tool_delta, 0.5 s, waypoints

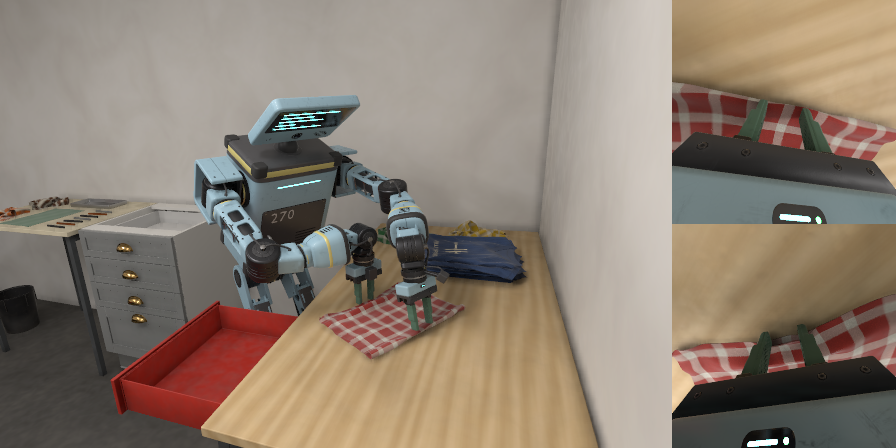R 62 610 1203, 0 100 -1, 79 0 61, 38. L 206 596 1017, 13 98 -16, -79 0 -61, 46. Base. Camera 1448, -1 29 96, 100 5 0

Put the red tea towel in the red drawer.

R491499500500500500500 L500500504 B500500500
